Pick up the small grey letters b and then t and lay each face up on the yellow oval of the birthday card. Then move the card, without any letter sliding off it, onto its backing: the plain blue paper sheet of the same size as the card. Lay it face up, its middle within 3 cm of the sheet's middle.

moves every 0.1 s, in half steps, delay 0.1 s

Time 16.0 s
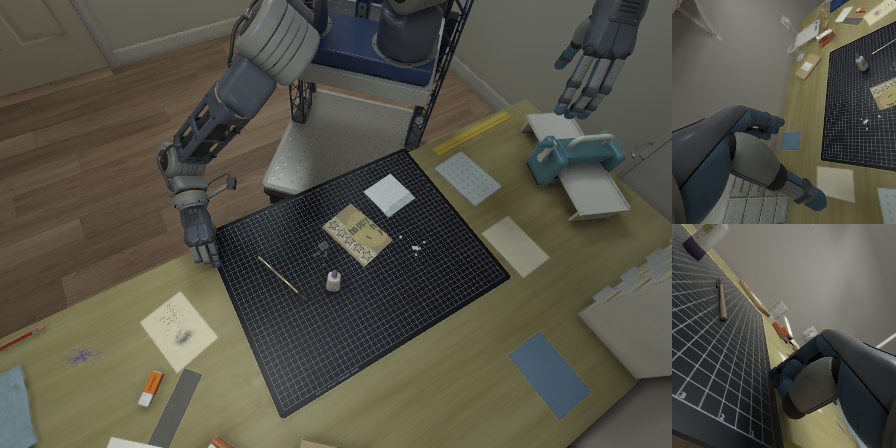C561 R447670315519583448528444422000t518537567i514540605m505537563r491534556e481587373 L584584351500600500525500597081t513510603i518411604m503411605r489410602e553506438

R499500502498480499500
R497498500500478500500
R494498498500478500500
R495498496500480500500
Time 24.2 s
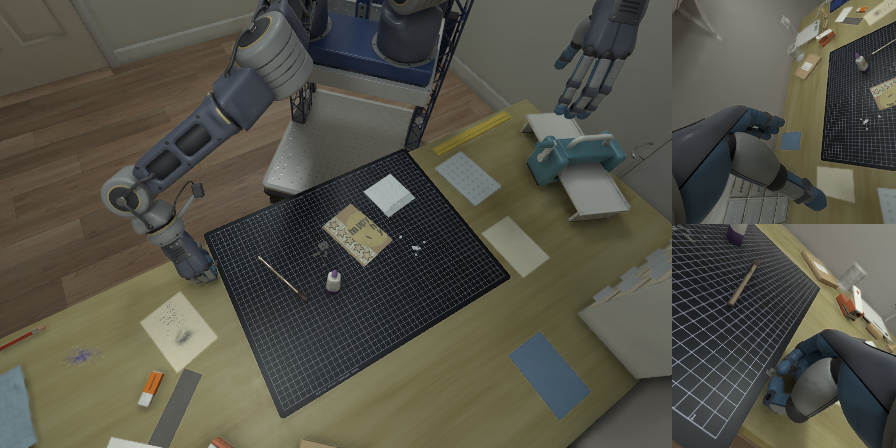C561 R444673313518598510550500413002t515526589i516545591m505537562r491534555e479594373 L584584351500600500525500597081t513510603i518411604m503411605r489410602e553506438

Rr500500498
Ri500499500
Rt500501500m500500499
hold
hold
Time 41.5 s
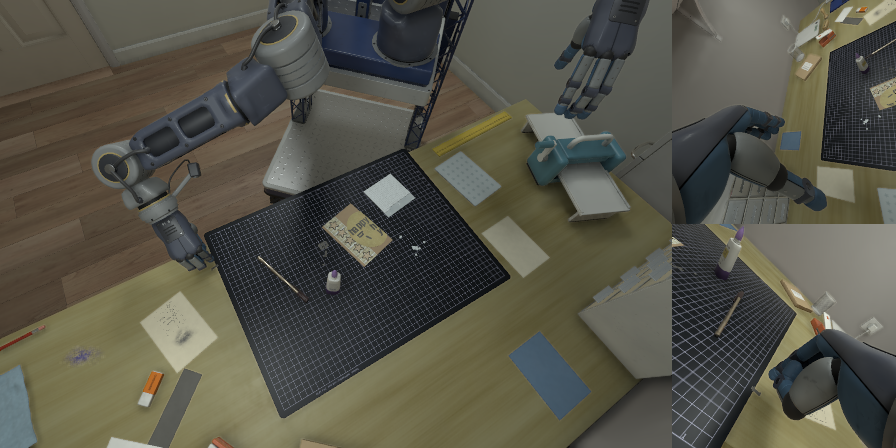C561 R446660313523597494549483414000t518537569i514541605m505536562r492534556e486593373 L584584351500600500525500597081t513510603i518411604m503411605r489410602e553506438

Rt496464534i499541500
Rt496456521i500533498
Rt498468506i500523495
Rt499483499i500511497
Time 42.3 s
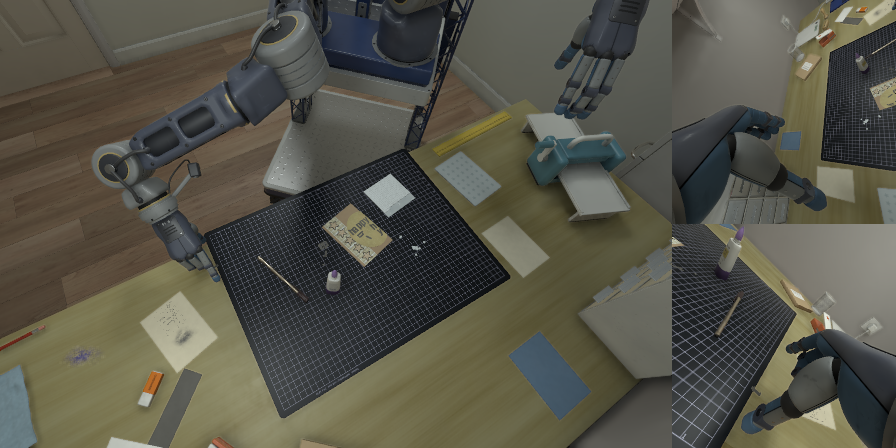C561 R446660313523597494549482414060t513490603i513589604m505536562r492534556e486593373 L584584351500600500525500597081t513510603i518411604m503411605r489410602e553506438

R498508499510500503500t500513497i500489497
R498514499516500505500t500516489i500488493
R498520499519498508500t500513488i500488487
R497518500518500506500t500510490i500490490
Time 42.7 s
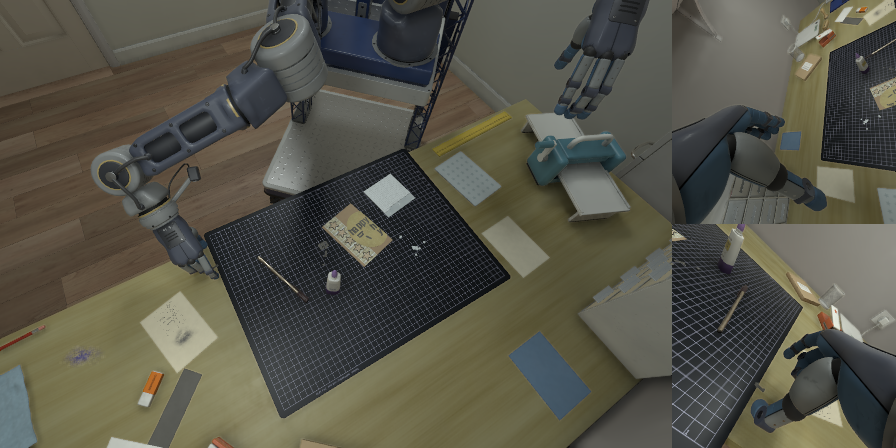C561 R445663313521598502549491413038t513506598i513575600m505536562r492534556e486594373 L584584351500600500525500597081t513510603i518411604m503411605r489410602e553506438

R499512502513500505500t501510495i501490494
Rt501509498i501490498
Rt501512499i501488499
R499498502t500502500i500498499
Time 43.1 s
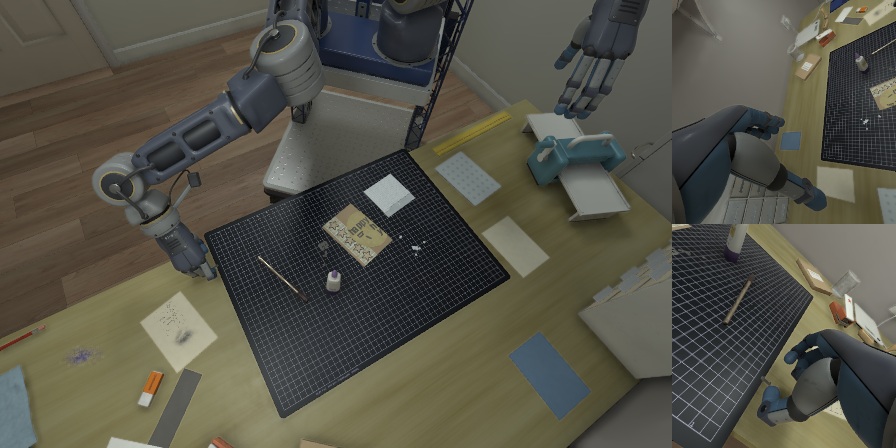C561 R445665313518598510550500413017t514518590i514560592m505536562r492534556e485596373 L584584351500600500525500597081t513510603i518411604m503411605r489410602e553506438

Rt500506498i501495497m500500498r500500498
Rt500502500i500496500m501500500r500499500
Rt500501500i501495500r500500499
Rt501505498i502490497m500500498r500501498
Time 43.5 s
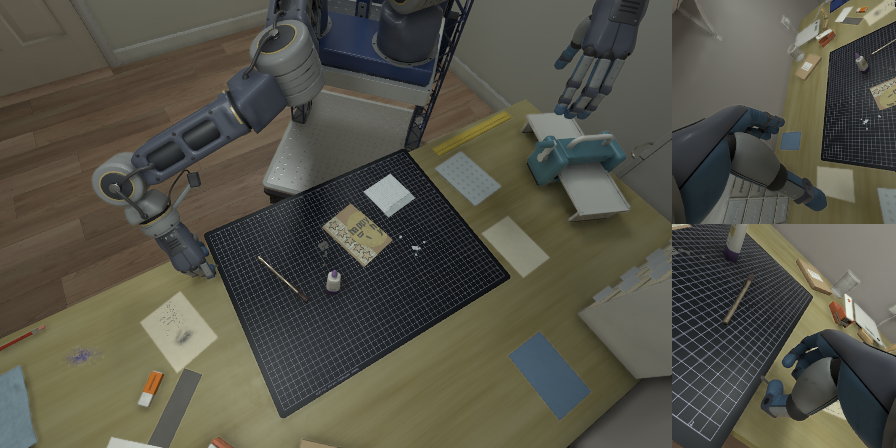C561 R445665313518598510550500413010t514523590i515555590m505536562r492533555e485596373 L584584351500600500525500597081t513510603i518411604m503411605r489410602e553506438

Rt501502500i500500501m499500500r500500501
Rt500505498i500496499m500500499r500500501
R500502500t500499501i499502502m500500502
R500510500t500499501i500502501
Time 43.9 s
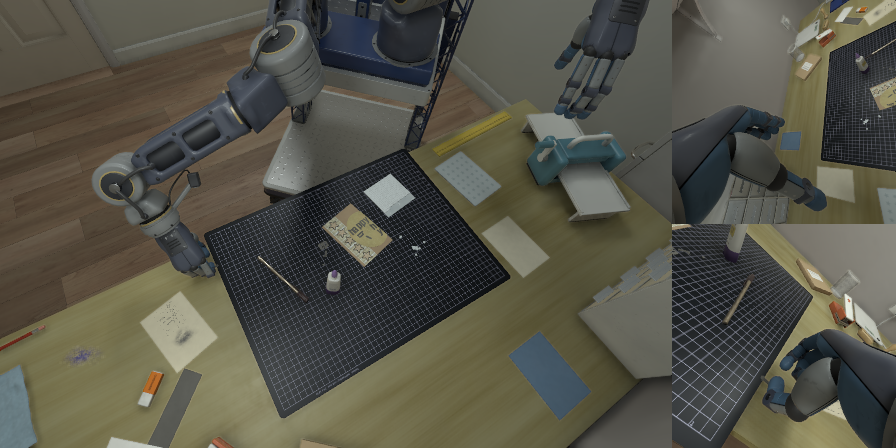C561 R445666313518598510550500413004t515527589i515551590m505536561r492534555e485596373 L584584351500600500525500597081t513510603i518411604m503411605r489410602e553506438

R500520500i499503502
R500526500
R502526501
R502520501
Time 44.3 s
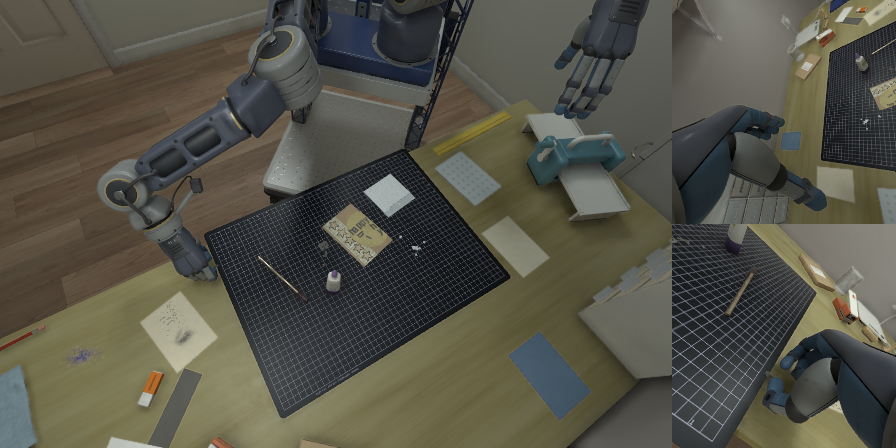C561 R445671313518598510550500413007t515525590i515553592m505536563r492534555e484599373 L584584351500600500525500597081t513510603i518411604m503411605r489410602e553506438

R500514500
R500510500
hold
Ri500501500
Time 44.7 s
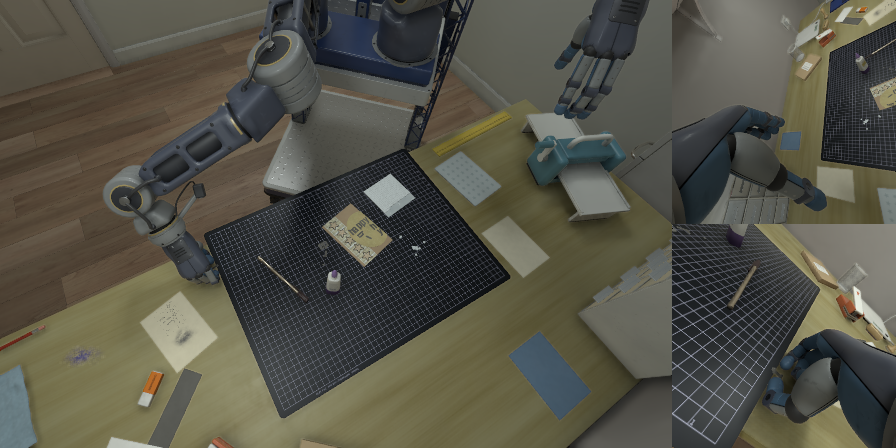C561 R445673313518598510550500413007t515525590i515553591m505536563r492534555e483601373 L584584351500600500525500597081t513510603i518411604m503411605r489410602e553506438

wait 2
Rt500504500i501496500
hold
Ri500495500
Rt500502501i500496501
Ri500496501
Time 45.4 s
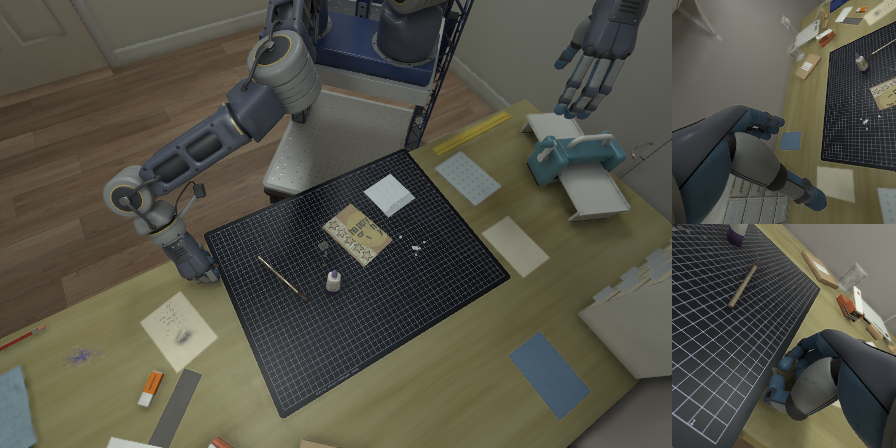C561 R445673313518598510550500413002t515528590i516550591m505536563r492534555e483601373 L584584351500600500525500597081t513510603i518411604m503411605r489410602e553506438

Rt500502500i501495500
Rt500503500i501495500
Rt499504500
Ri500498500
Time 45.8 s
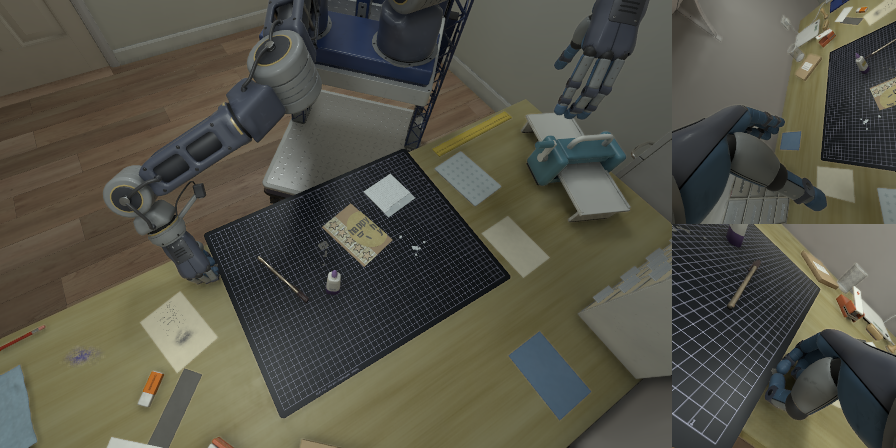C561 R445673313518598510550500413000t515530590i516544592m505536563r492534555e483601373 L584584351500600500525500597081t513510603i518411604m503411605r489410602e553506438

Rt500500499i500499499m500500499
Rm500500498r500500499
Rr500500498
Rm500500498
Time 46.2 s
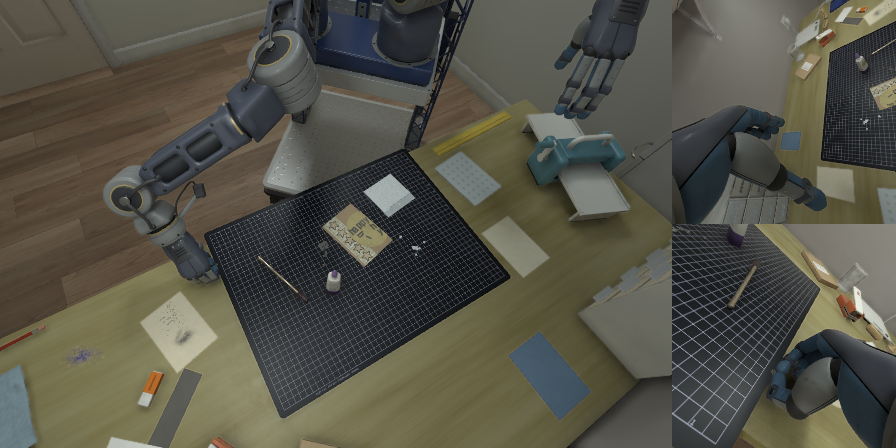C561 R445673313518598510550500413000t515531590i516543591m505536562r492534555e483601373 L584584351500600500525500597081t513510603i518411604m503411605r489410602e553506438

hold
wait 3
R499496502
R499494502
R500492503
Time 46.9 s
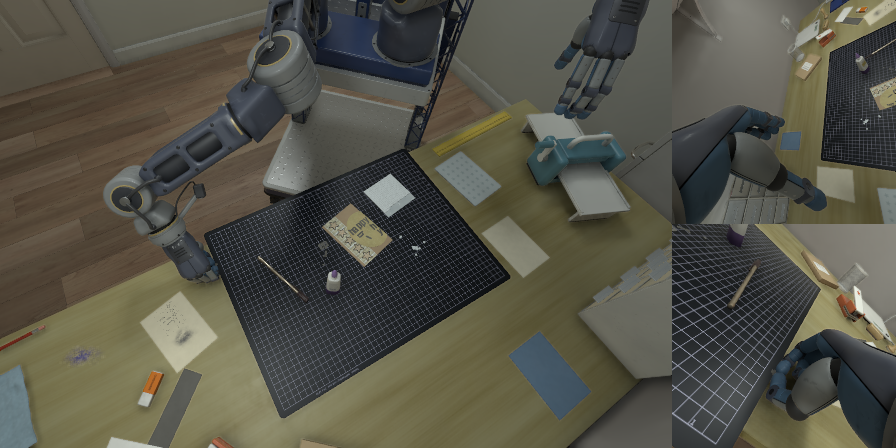C561 R445673313518598510550500413000t515531589i516543591m505536560r492534553e483601373 L584584351500600500525500597081t513510603i518411604m503411605r489410602e553506438

R502492501
R500488500
R499484502
R500480503
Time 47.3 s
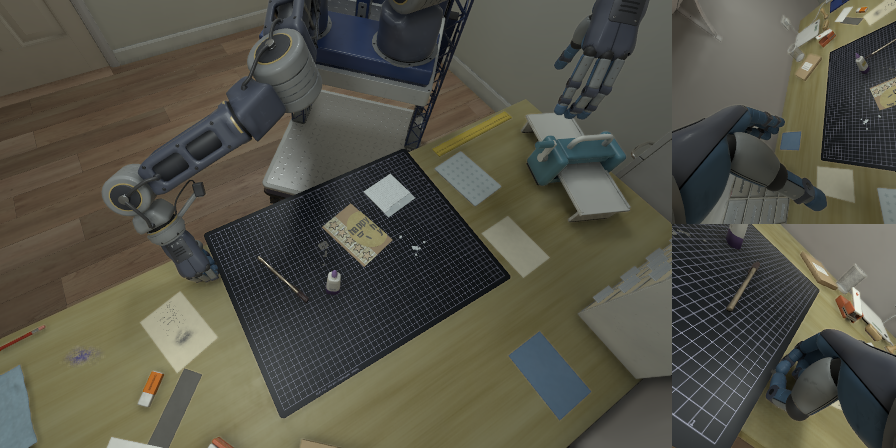C561 R445671313518598510550500413000t515531589i516543591m505536560r492534553e484599373 L584584351500600500525500597081t513510603i518411604m503411605r489410602e553506438

R502478501e506496499
R500478500
R500480500
hold
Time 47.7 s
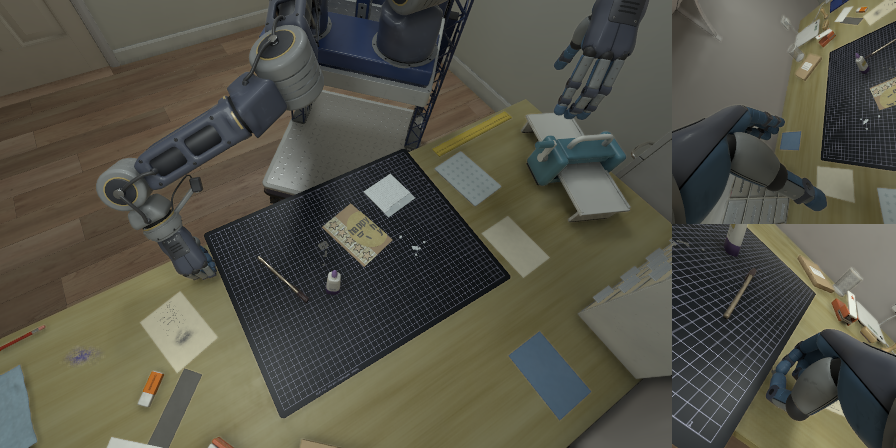C561 R445668313518598510550500413000t515531589i516543591m505536560r492534553e485598373 L584584351500600500525500597081t513510603i518411604m503411605r489410602e553506438

R500494503
R500498503
hold
hold
Re487480500
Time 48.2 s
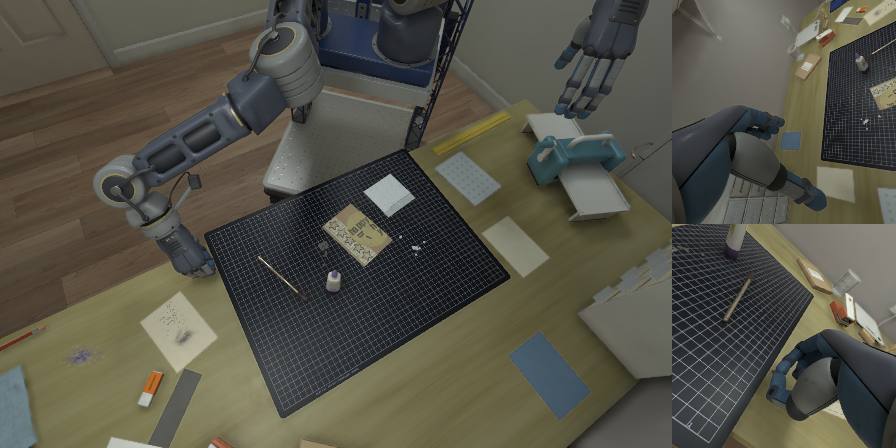C561 R445666313518598510550500413000t515531589i516543591m505536560r492534553e485597373 L584584351500600500525500597081t513510603i518411604m503411605r489410602e553506438

Re477456500
Re473446502
Re468450503
Re466454504
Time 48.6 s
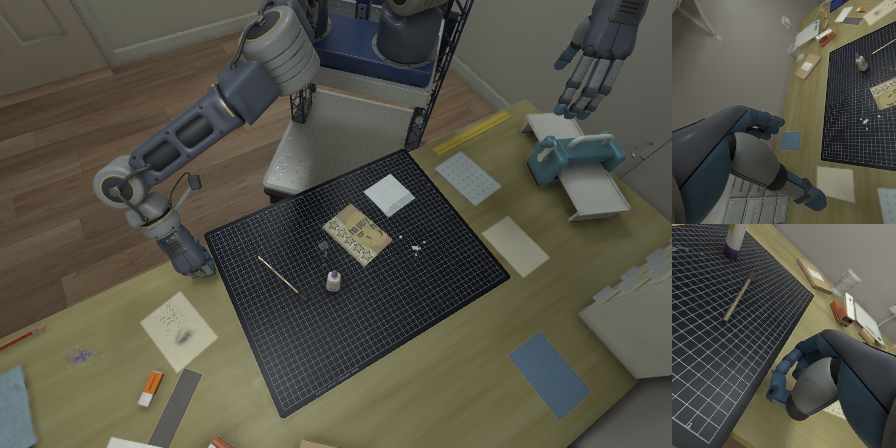C561 R445666313518598510550500413000t515531589i516543591m505536560r492534553e480587373 L584584351500600500525500597081t513510603i518411604m503411605r489410602e553506438

Re462458506
Re461460508
Re460464509
Re459468511
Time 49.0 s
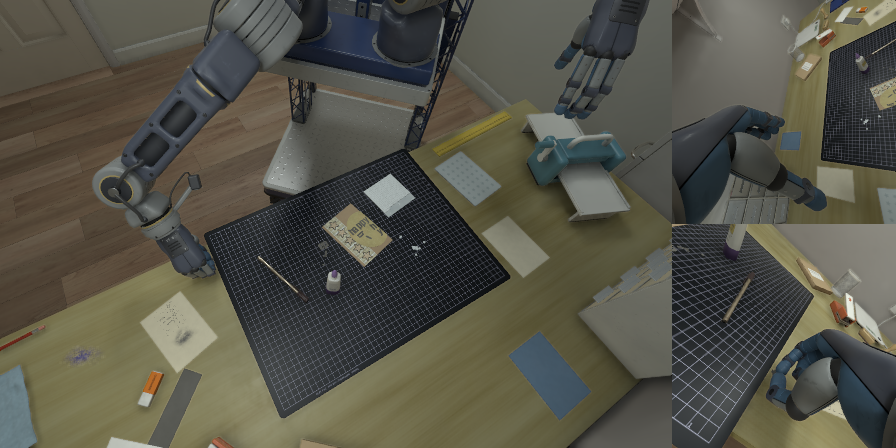C561 R445667313518598510550500413000t515531589i516543591m505536560r492534553e474580374 L584584351500600500525500597081t513510603i518411604m503411605r489410602e553506438

Re457470512
R503496502e470478509
R509494505e489484504
R522494507e512484501
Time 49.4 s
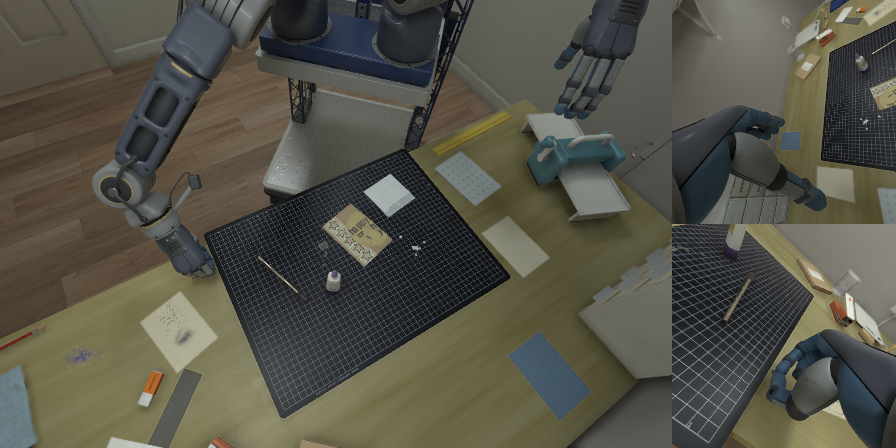C561 R445666313518598510550500413000t515531589i516543591m505536560r492534553e466573377 L584584351500600500525500597081t513510603i518411604m503411605r489410602e553506438

R537490511500502500500
R553490516500506500500
R567492522500510500500
R580496524500516503500
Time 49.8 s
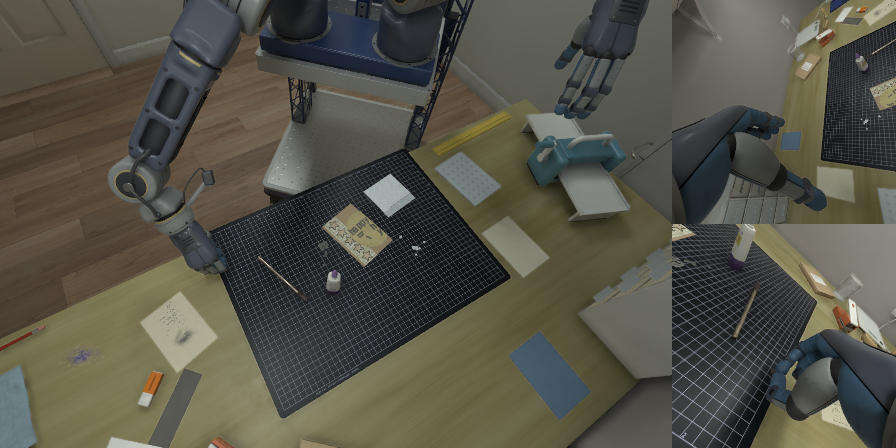C561 R454665315518598509547500412000t515531589i516543591m505536560r492534553e474566378 L584584351500600500525500597081t513510603i518411604m503411605r489410602e553506438

R593500527499518504500
R602500529499520504500
R603500530499522504500e578460523
R602500532499522504500e583468524
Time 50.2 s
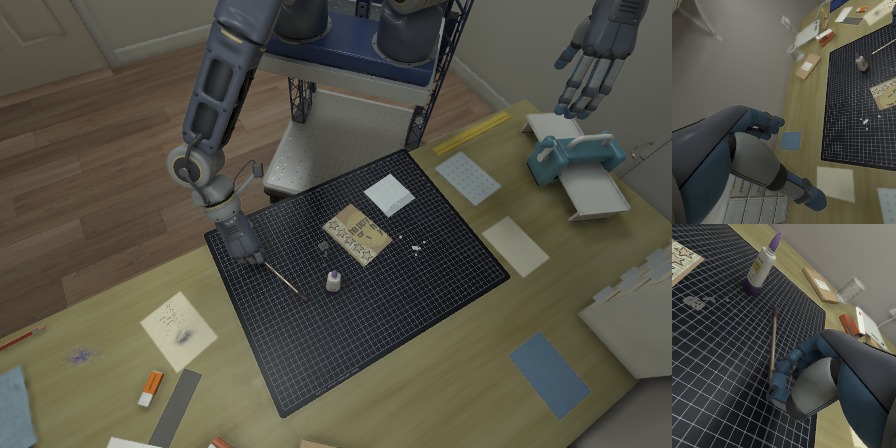C561 R474665321517598506534500406000t515531589i516543591m505536560r492534553e489556382 L584584351500600500525500597081t513510603i518411604m503411605r489410602e553506438

R602500532499520504500e583474527
R603498530499520502500e583478530
R603500530499522502500e590486535
R599500529499522504500e594492538
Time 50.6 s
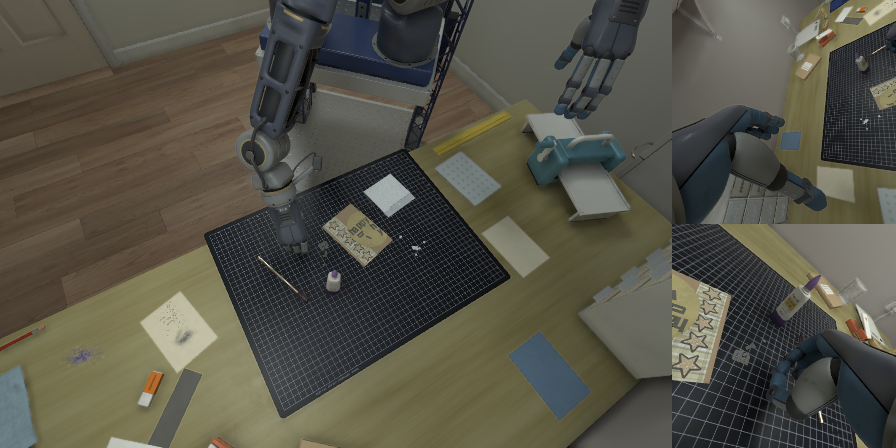C561 R496666327515599503519500402000t515531589i516543591m505536560r492534553e507551388 L584584351500600500525500597081t513510603i518411604m503411605r489410602e553506438

R597500528499520504500i500499500m500500499r500501499e594496543
R589502526498518503500
R576504524499514502500t500501500
R562508518499508502500
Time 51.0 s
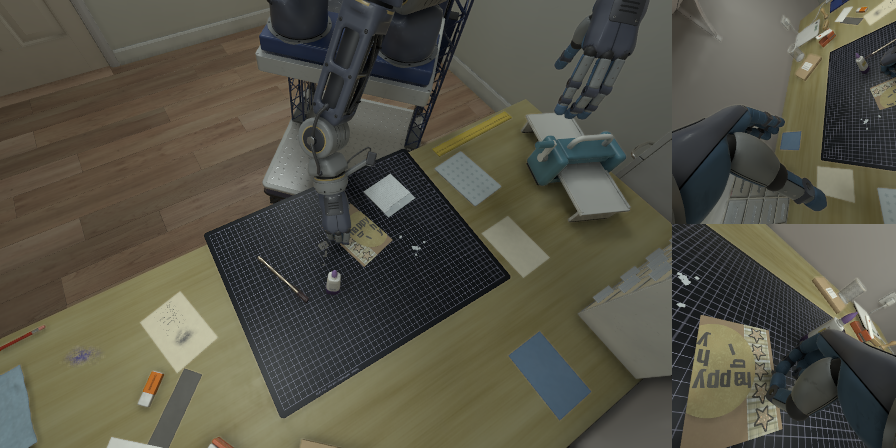C561 R516666333513599501505500400000t515531590i516543591m505536559r492535552e525551397 L584584351500600500525500597081t513510603i518411604m503411605r489410602e553506438

R550510514
R537510511500502500500i500499499
R522508507
R512504504
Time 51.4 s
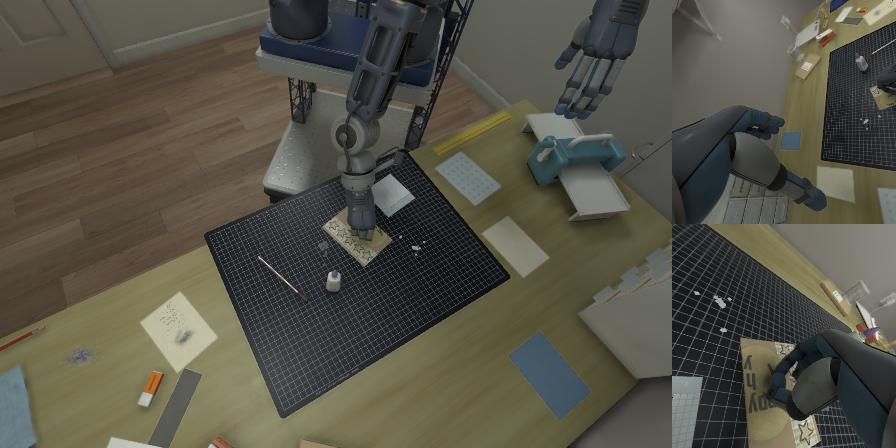C561 R525668335512599500503500400000t515531590i516543591m505536559r492535552e531553400 L584584351500600500525500597081t513510603i518411604m503411605r489410602e553506438

hold
hold
hold
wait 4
R499502502
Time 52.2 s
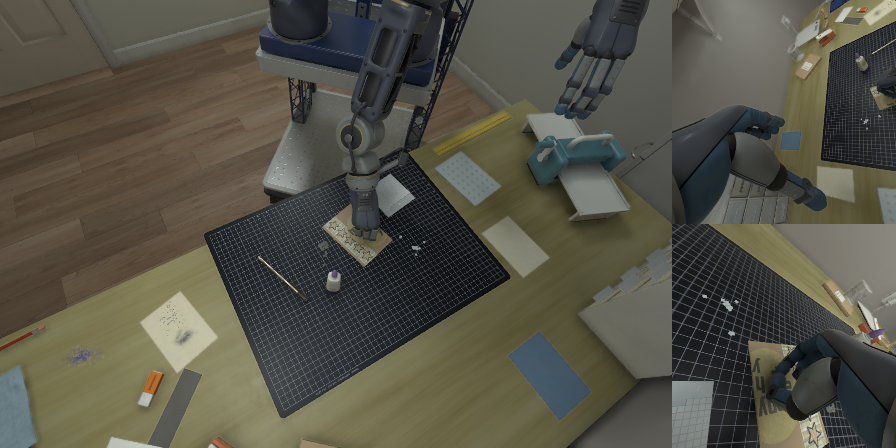C561 R526669335512599500502500400000t515531590i516543591m505536559r492535552e532554400 L584584351500600500525500597081t513510603i518411604m503411605r489410602e553506438

R499508502
R499510502
R499508502
R499504502
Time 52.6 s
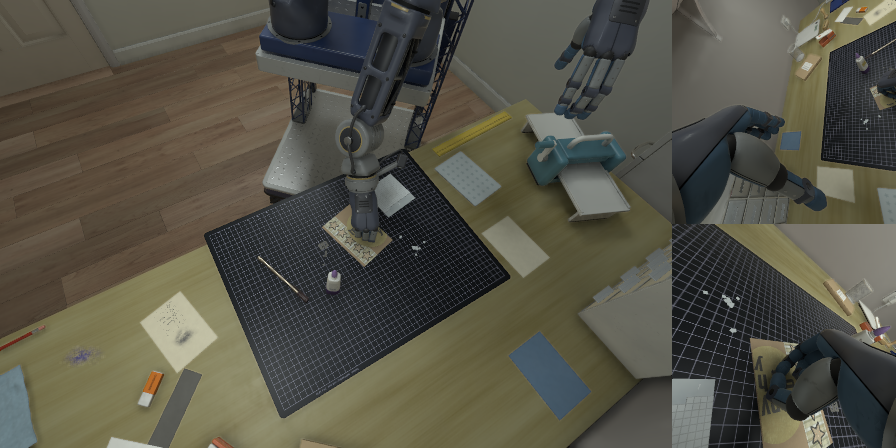C561 R526671335512599500502500400000t515531590i516543591m505536559r492535552e533556400 L584584351500600500525500597081t513510603i518411604m503411605r489410602e553506438

R499502502
hold
hold
hold
Rt500499500i500502500m500500501r500499501
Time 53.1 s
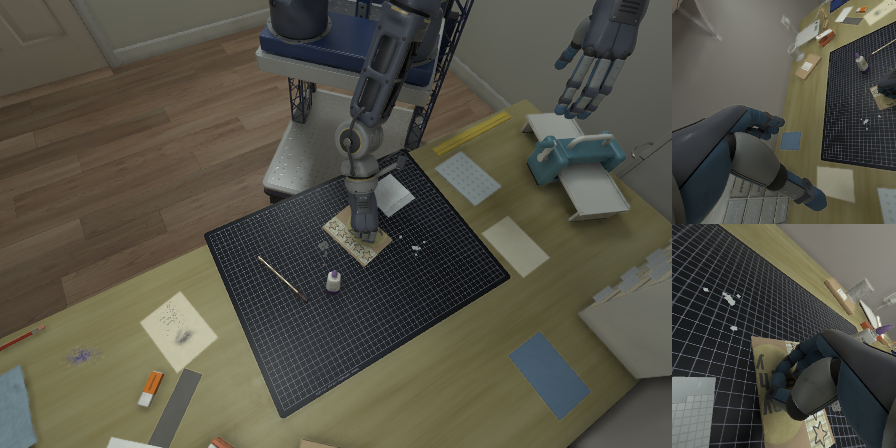C561 R526672335512599500502500400000t515531590i516543591m505536559r492535552e533556399 L584584351500600500525500597081t513510603i518411604m503411605r489410602e553506438

Rt500496501i499508501m500500502r500499502
Rt500493501i499512501r500499503
Rm500500502
Ri499506500m500500502
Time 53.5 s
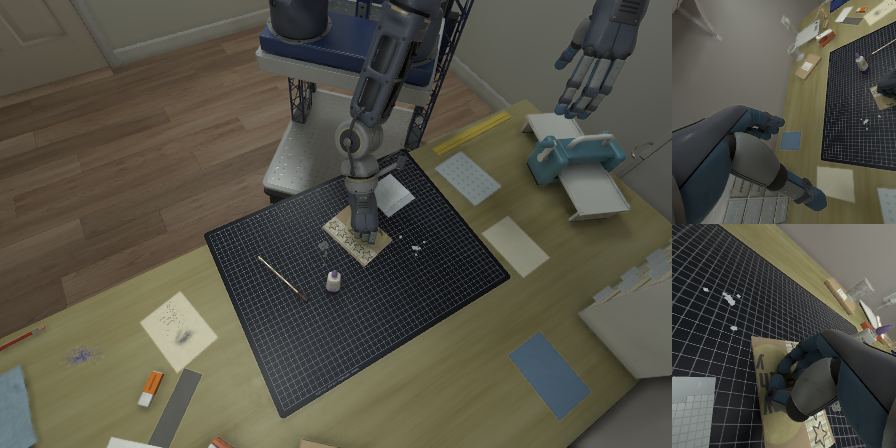C561 R526672335512599500502500400005t514526591i515552592m505536561r492534555e533556400 L584584351500600500525500597081t513510603i518411604m503411605r489410602e553506438

Rt500498500
hold
hold
hold
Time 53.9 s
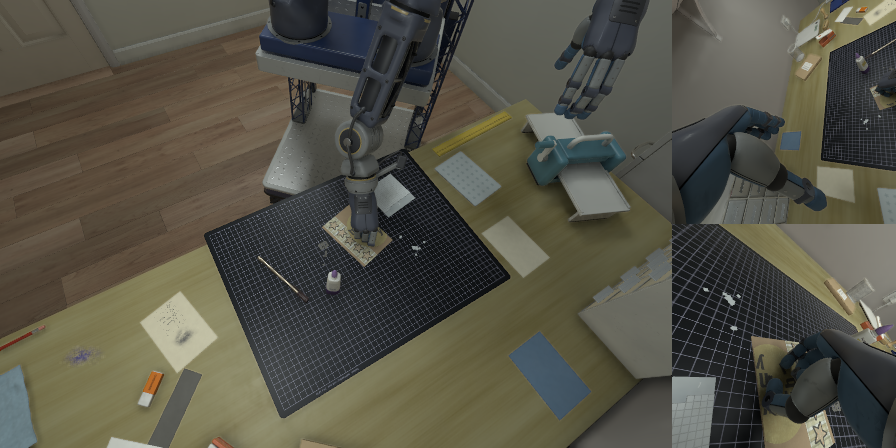C561 R526671335512599500502500400010t514524591i514555592m505536562r492534555e533556400 L584584351500600500525500597081t513510603i518411604m503411605r489410602e553506438

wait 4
R499496502
R499490502
R499482502
R500478503
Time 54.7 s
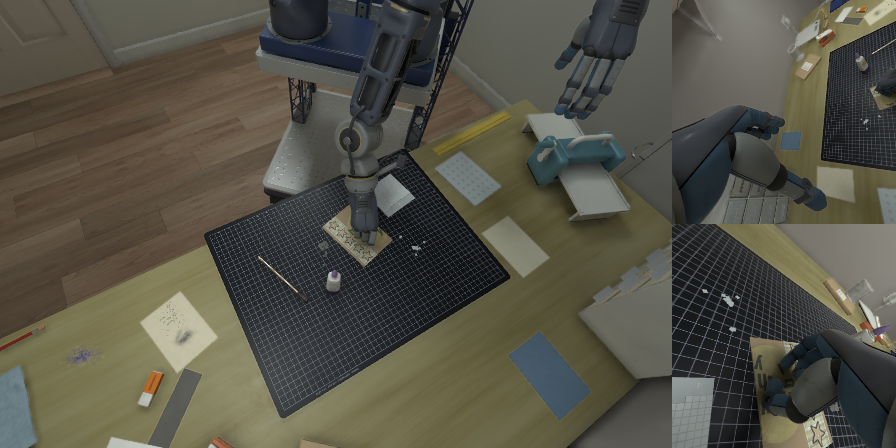C561 R526670335512599500502500400010t514524591i514555592m505536562r492534555e533555400 L584584351500600500525500597081t513510603i518411604m503411605r489410602e553506438

R502476501e498484509
R500484500
hold
R499498502
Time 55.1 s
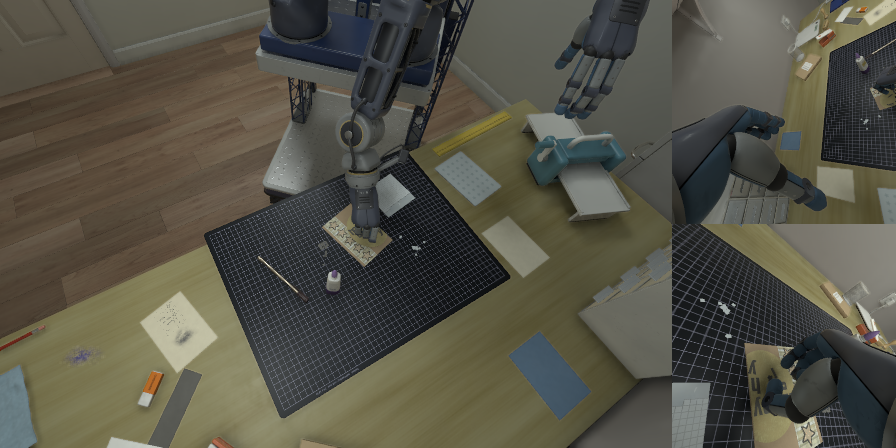C561 R526667335512599500502500400010t514524591i514555592m505536562r492534555e532552401 L584584351500600500525500597081t513510603i518411604m503411605r489410602e553506438

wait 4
Re487494495
Re477490490
R499498502500498500500e477490490
Re483494492
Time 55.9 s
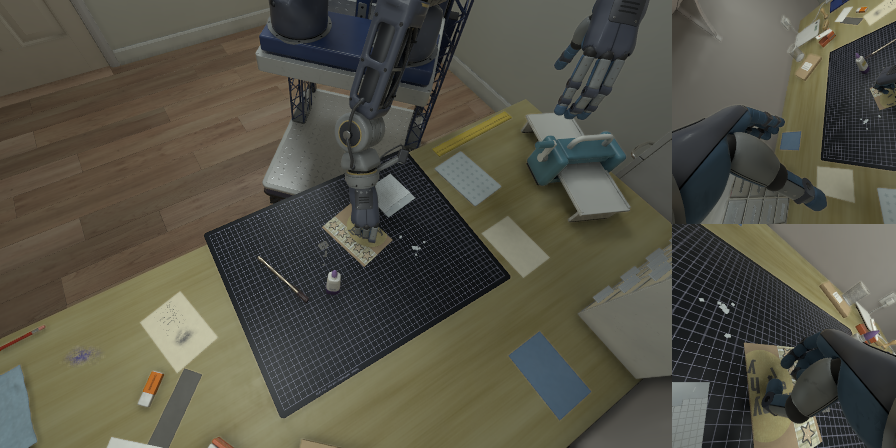C561 R526667335512599500502500400010t514524591i514555592m505536562r492534555e528551400 L584584351500600500525500597081t513510603i518411604m503411605r489410602e553506438

R498500503499494502500
R496500505499490502500
R493500505499484502500
R492500507496480502500
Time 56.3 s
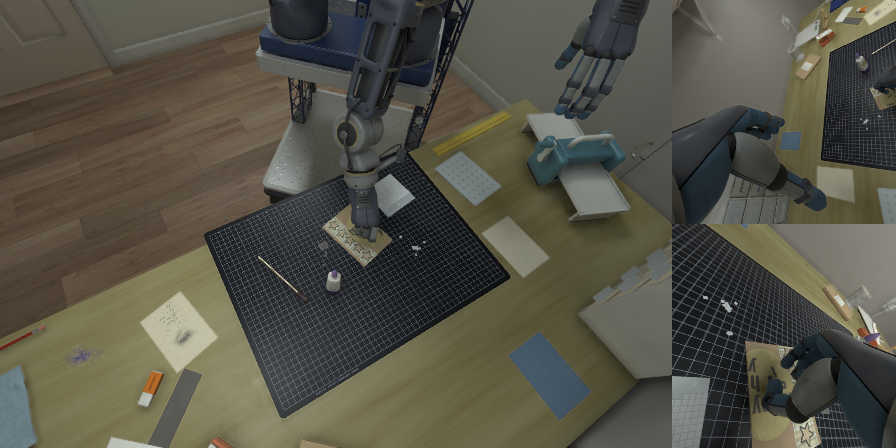C561 R525667336511599500508499400010t514524591i514555592m505536562r492534555e526550398 L584584351500600500525500597081t513510603i518411604m503411605r489410602e553506438

R490500510496474502500
R487502510498470503500
R487502510495468503500
R487502510495466503500
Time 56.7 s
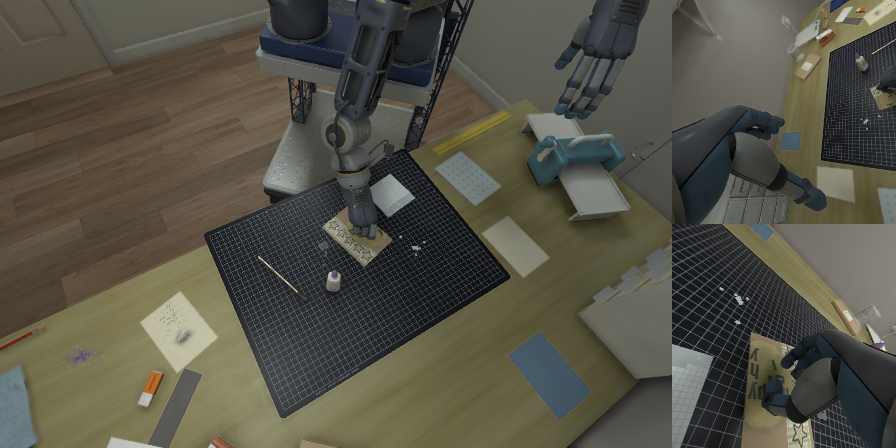C561 R523668337509600500528497404010t514524591i514555592m505536562r492534555e522550396 L584584351500600500525500597081t513510603i518411604m503411605r489410602e553506438

R487502513495466503500
R486502512496466505500
R487504513494466508500t500500499
R491504511491468511500
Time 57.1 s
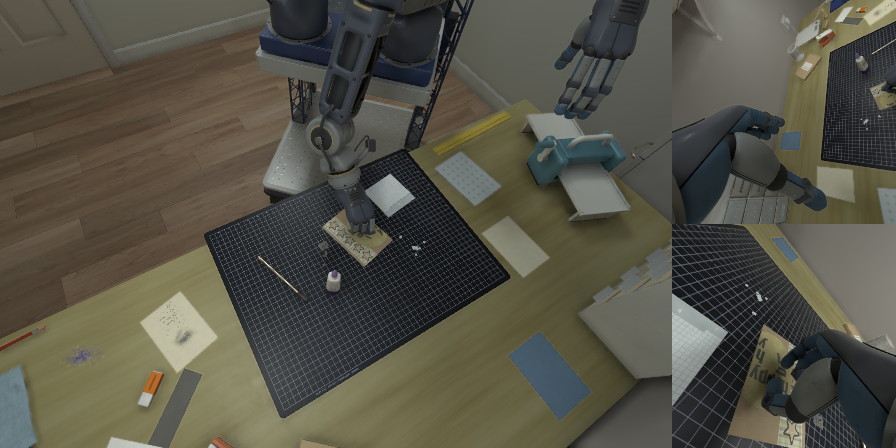C561 R521669339507600498548495412010t514524591i514555592m505536562r492534555e519551393 L584584351500600500525500597081t513510603i518411604m503411605r489410602e553506438

R496506512488476516500
R500506510484486520500
R502504507480494525500
R502502504477498526500t500500501
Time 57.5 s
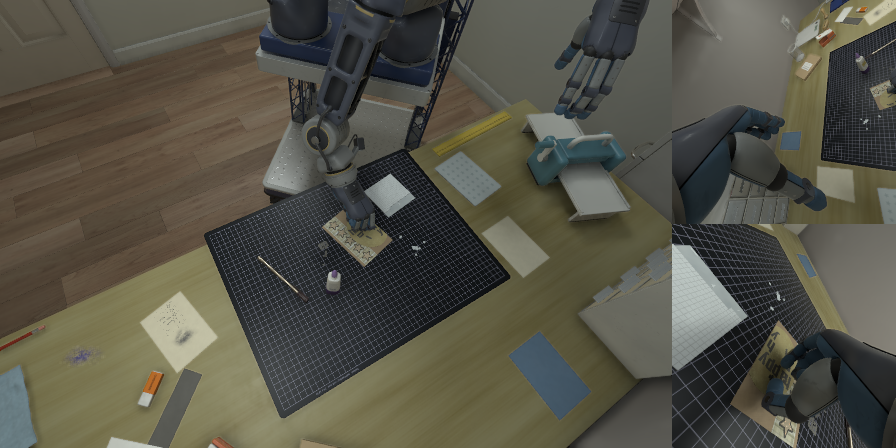C561 R519670341494599488564495423010t514524590i514555592m505536562r492534555e526554396 L584584351500600500525500597081t513510603i518411604m503411605r489410602e553506438

R502500504477500526500
R502498504477502526500e581534549
R503498502479502524500
R503498502481502521500
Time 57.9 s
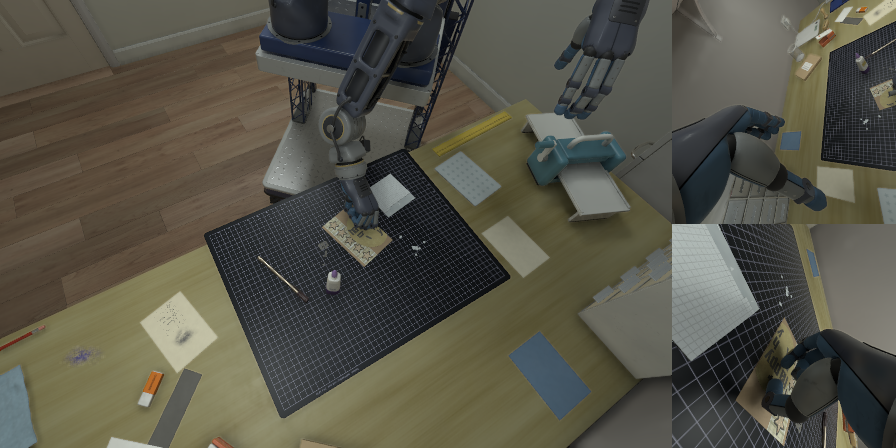C561 R519670341476593473565495424010t514524590i514555592m505536562r492534555e542560405 L584584351500600500525500597081t513510603i518411604m503411605r489410602e553506438

R502498504485502519500
R502498504488502516500e533520529
R500498503490500510500
R500498503493500505500e506504505
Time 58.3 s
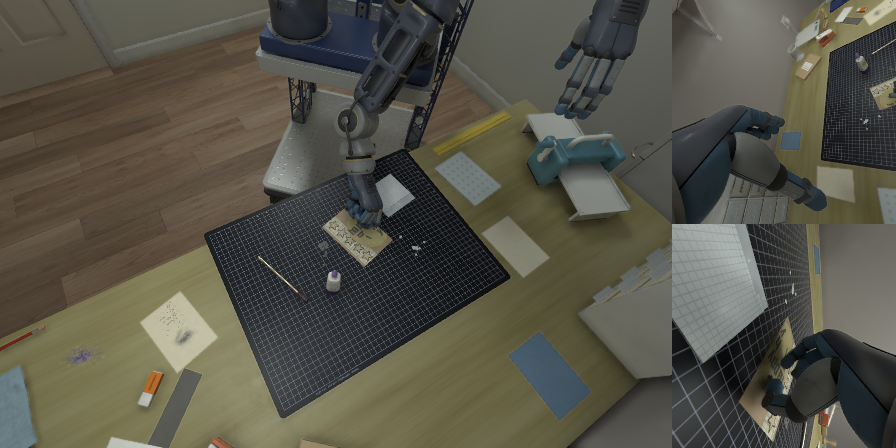C561 R519670341465587465565495424010t514524590i514555592m505536562r492534555e549564411 L584584351500600500525500597081t513510603i518411604m503411605r489410602e553506438

R499498502498500503500e500498500
R497498500e497496498
R497496498e497498498
R497494498e497496498
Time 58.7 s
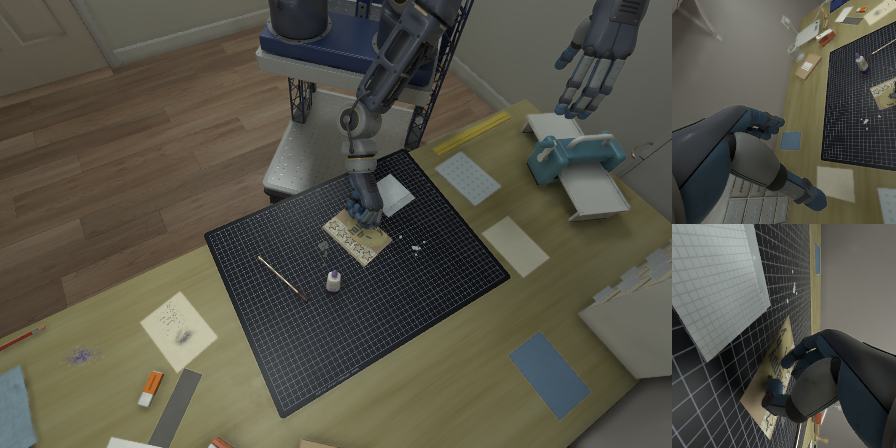C561 R519670341463585462565495424010t514524590i514555592m505536562r492534555e549564411 L584584351500600500525500597081t513510603i518411604m503411605r489410602e553506438

R497494498e497496498
R496496499e497496498
R497496500e498498499
Re500498500
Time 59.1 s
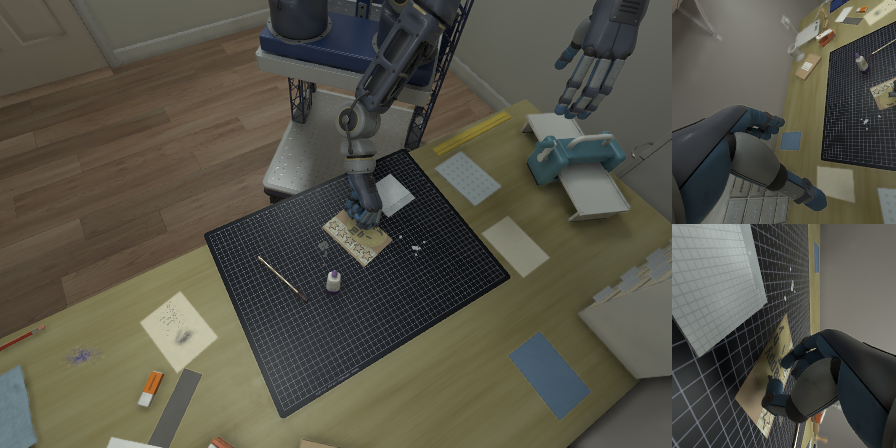C561 R518669340463585462565495424010t514524590i514555592m505536562r492534555e549564411 L584584351500600500525500597081t513510603i518411604m503411605r489410602e553506438

hold
hold
Re497498498
Re481486485
Re461470472
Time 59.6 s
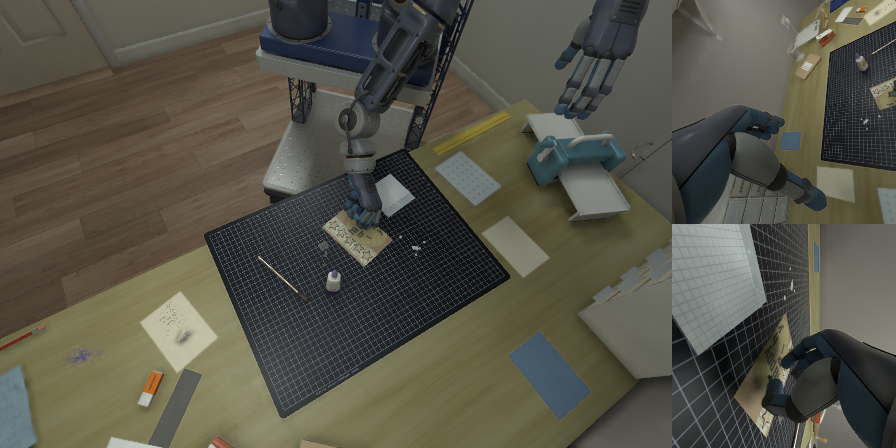C561 R518669340463585462565495424010t514524590i514555592m505536562r492534555e547562410 L584584351500600500525500597081t513510603i518411604m503411605r489410602e553506438

Re450466466
Re447468466
Re448472469
R499498502499500502500e465484480
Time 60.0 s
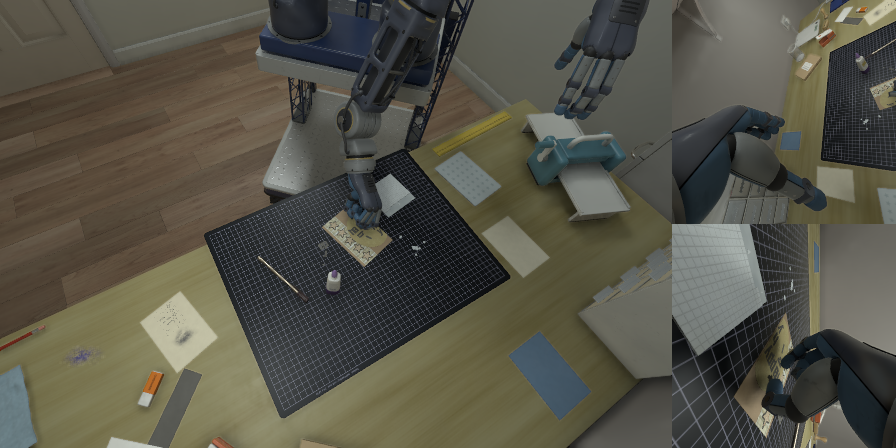C561 R518669340463585462565495424010t514524590i514555592m505536562r492534555e539557404 L584584351500600500525500597081t513510603i518411604m503411605r489410602e553506438

hold
R503498502496500502500
R503498502493502505500
R503500502492502507500
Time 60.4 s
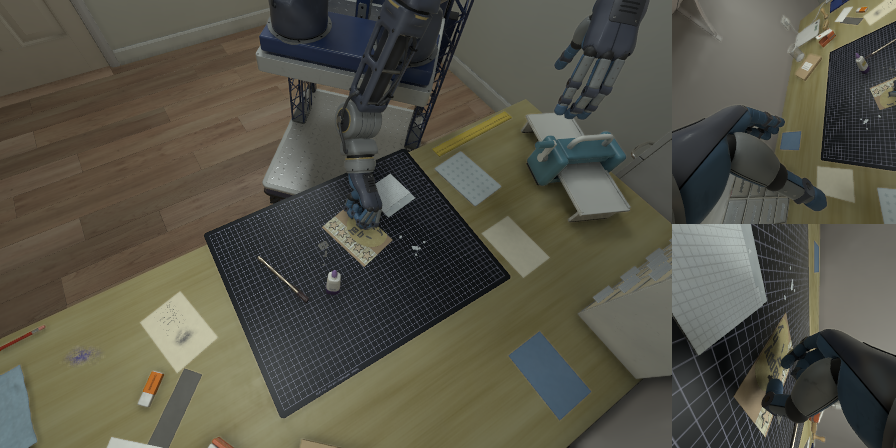C561 R518669340462584461565494424010t514524590i514555592m505536562r492534555e536555402 L584584351500600500525500597081t513510603i518411604m503411605r489410602e553506438

R503502502491500508500
R506502502489500511500
R506500502486502512500t500501500e534524519
R506502502486502512500
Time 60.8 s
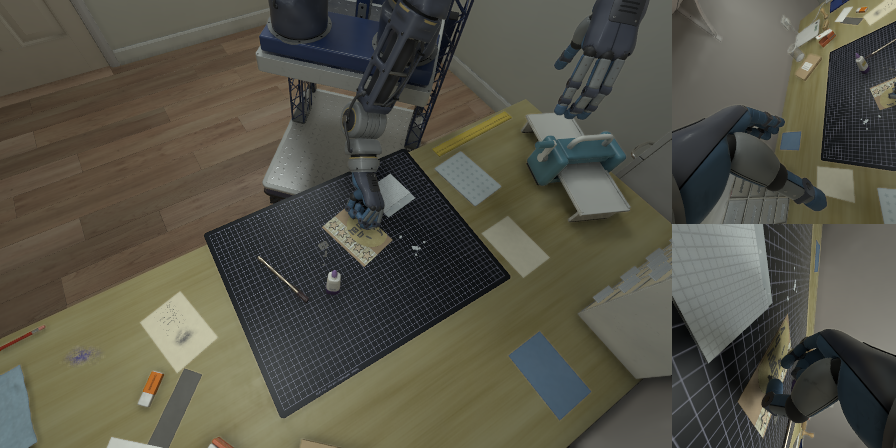C561 R519669340456578456565493424010t514524590i514555592m505536562r492534555e542559406 L584584351500600500525500597081t513510603i518411604m503411605r489410602e553506438

R505502504489500511500
R503502502490500510500
R502502501492502507500t500499500
R502502501495500506500
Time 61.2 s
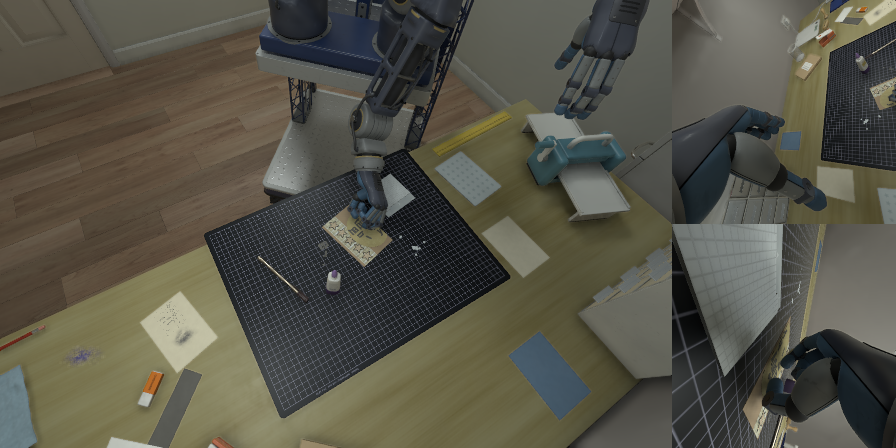C561 R520670340450570449565492424009t515525590i514555592m505536562r492534555e549566410 L584584351500600500525500597081t513510603i518411604m503411605r489410602e553506438

hold
R499498502499500502500
R499498502
hold
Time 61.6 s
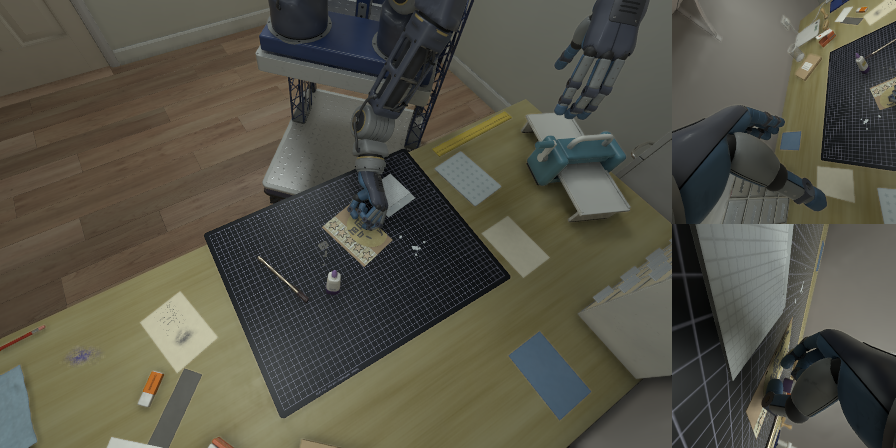C561 R520670340448568448565492424010t514524590i514555592m505536562r492534555e550567411 L584584351500600500525500597081t513510603i518411604m503411605r489410602e553506438

R499498504
hold
R498498503
R498498503
